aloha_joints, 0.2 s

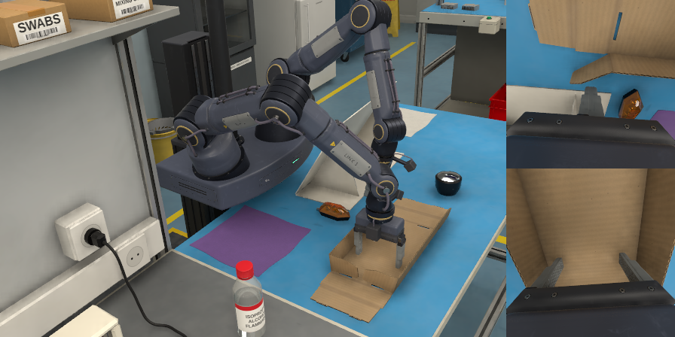R joints -3 68 9 80 -44 44 -51, 534 -87 15, 0 0 -100, 100 4 0, 99. L joints -10 55 -6 104 -20 40 29, 388 131 48, -26 -1 -97, 5 -100 -1, 0. Torso joints 588. Base. Camera 1032 -1102 880, -59 66 -47, 77 63 -8
[-0.178, 0.952, -0.099, 1.824, -0.340, 0.705, 0.501, 0.00, -0.049, 1.184, 0.161, 1.402, -0.762, 0.759, -0.883, 0.90, 0.588, 0.000, 0.000, 0.000]

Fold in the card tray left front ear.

[-0.178, 0.950, -0.098, 1.821, -0.339, 0.711, 0.500, 0.00, -0.045, 1.206, 0.152, 1.398, -0.770, 0.739, -0.880, 0.91, 0.587, 0.000, 0.000, 0.000]
